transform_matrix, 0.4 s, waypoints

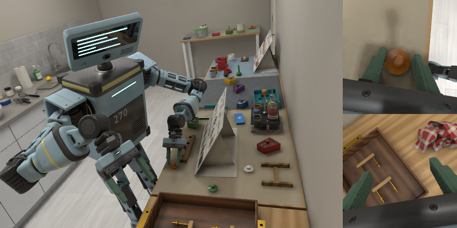R 518 -437 1198, 63 -13 -77, -19 -98 1, 90. L 307 -3 891, 14 -62 -77, -97 -22 1, 41. Base. Camera 960 -802 1682, -54 71 -45, 84 52 -17
right matrix: 0.755 -0.188 0.628 0.518 -0.135 -0.982 -0.131 -0.437 0.641 0.014 -0.767 1.198; gripper: 0.090
left matrix: 0.178 -0.974 0.137 0.307 -0.748 -0.225 -0.625 -0.003 0.640 0.009 -0.769 0.891; gripper: 0.041
base: 0.000 0.000 0.000

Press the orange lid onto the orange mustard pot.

right matrix: 0.755 -0.188 0.628 0.518 -0.135 -0.982 -0.131 -0.437 0.642 0.014 -0.767 1.198
left matrix: 0.177 -0.974 0.139 0.307 -0.747 -0.225 -0.625 -0.004 0.641 0.007 -0.768 0.890; gripper: 0.007
